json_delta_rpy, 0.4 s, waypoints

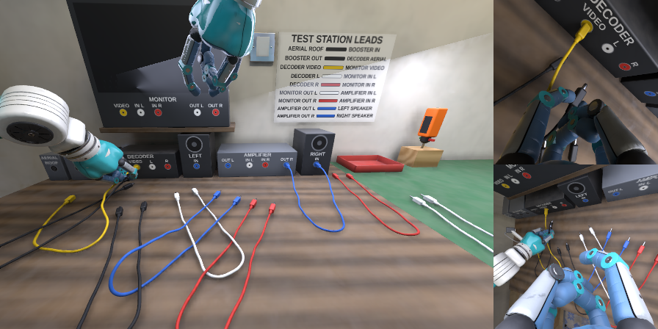R 478 71 1083, 47 45 -76, -55 -52 -66, 0, tips 0 16 97, 15 0 123, 0 -16 73, -15 0 123. L 568 319 878, 65 -2 -76, 76 -2 65, 0, tips 0 -16 97, 10 0 123, 0 16 72, -10 0 123. Base. Head 0 20. Camera 170 0 1060, 94 0 -35, 0 -100 0

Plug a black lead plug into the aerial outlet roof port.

{"right": {"position": {"x": -0.4, "y": -0.8, "z": -0.3}, "thumb": {"thumb_x": 0.0, "thumb_y": 7.5, "thumb_z": -11.7}, "index": {"index_x": -0.1, "index_y": 0.0, "index_z": 0.0}, "middle": {"middle_x": 0.0, "middle_y": -1.6, "middle_z": 6.9}, "ring": {"ring_x": 0.1, "ring_y": 0.0, "ring_z": 0.0}}, "left": {"position": {"x": 0.0, "y": 0.0, "z": 100.0}, "rotation": {"roll": 0.0, "pitch": 0.1, "yaw": 0.0}, "thumb": {"thumb_x": 0.0, "thumb_y": -6.9, "thumb_z": -11.9}, "index": {"index_x": -17.9, "index_y": 0.0, "index_z": -10.9}, "middle": {"middle_x": 0.0, "middle_y": 1.3, "middle_z": 6.9}, "ring": {"ring_x": 17.8, "ring_y": 0.0, "ring_z": -10.9}}, "base": {"forward": 0.1, "left": 0.0, "turn_left": 0.0}, "head": {"pan": -0.6, "tilt": 0.0}}
